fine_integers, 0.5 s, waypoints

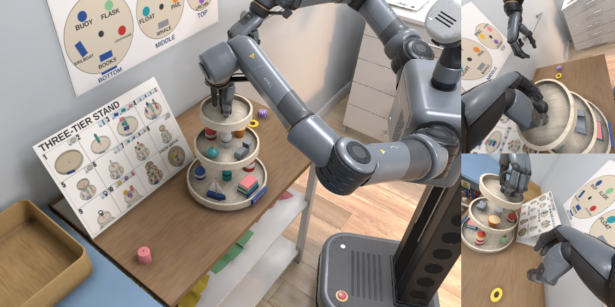R 601 -129 303, 0 0 -100, 77 64 0, 42, tips 17 18 124, 26 76 125, 6 76 125, -13 40 67. L 599 124 297, 0 0 -100, -21 98 0, 32, tips 17 -22 123, 26 -69 125, 6 -71 125, -14 -66 121. Base. Camera 393 1018 970, 16 -72 -68, -98 -21 0
60117,-12892,30333,13259,28447,-51,4169,1693,1777,12390,2619,7600,12456,560,7593,12488,-1310,4014,6666,59914,12431,29666,3390,-31227,-69,3203,1749,-2189,12347,2555,-6944,12505,560,-7140,12499,-1427,-6596,12129,0,0,0

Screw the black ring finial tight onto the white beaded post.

60030,-12842,30387,13252,28439,-54,4197,1701,1754,12391,2625,7605,12453,560,7656,12481,-1312,4014,6676,59633,12199,29678,18588,-25244,-86,4039,1738,-1872,12347,2600,-7599,12453,560,-7551,12494,-1497,-7466,12121,-3,-1,4
